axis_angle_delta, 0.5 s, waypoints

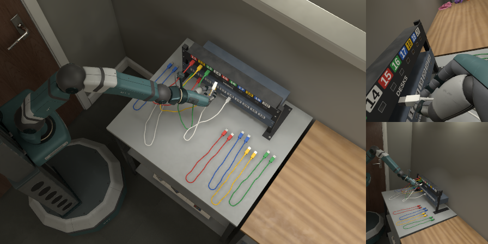R 691 -363 993, 85 15 -51, 10 -99 -12, 0, tips 16 37 123, 16 59 125, 7 45 63. Base. Camera 111 -866 2480, 25 29 -92, 75 -67 -1

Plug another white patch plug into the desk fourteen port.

position: 1.9 1.8 1.4; rotation: 0.69 -0.39 0.61 2.1; thumb: 0.0 0.6 -0.2; index: 0.1 -0.6 -0.2; middle: 0.0 0.0 0.1
base: 0.0 0.0 0.0
